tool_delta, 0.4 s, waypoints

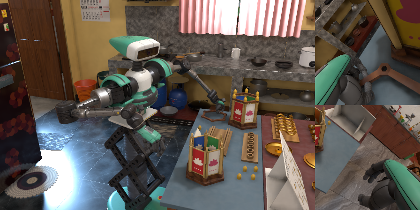R -30 700 1069, -1 100 0, 95 0 -30, 34, tips 15 22 124, 24 71 125, 6 71 125, -10 40 66, -21 39 60. L 500 1009 2099, 0 100 -1, -74 0 -67, 2, tips 18 -35 106, 19 -58 108, 6 -45 63, -10 -43 56, -22 -42 51. Base. Camera 1031, -1 40 92, 100 2 0

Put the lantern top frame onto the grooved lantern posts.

R500500500500500500501t500500500i500500500r500500500l501500499 L502502479499500501498t501485491i502515491m500500500r500500500l500500500 B500500500
